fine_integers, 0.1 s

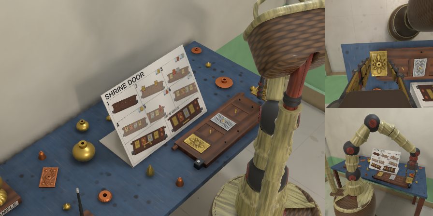R 228 -494 104, 0 0 -100, 21 98 0, 55. Base. Camera -198 1003 1422, 38 -62 -69, -85 -52 1
22759,-49405,10428,-3369,-31190,-16,5492,0,0,0

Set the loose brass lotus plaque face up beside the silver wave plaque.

26189,-45340,10360,-3384,-31242,-152,4532,1,3,1
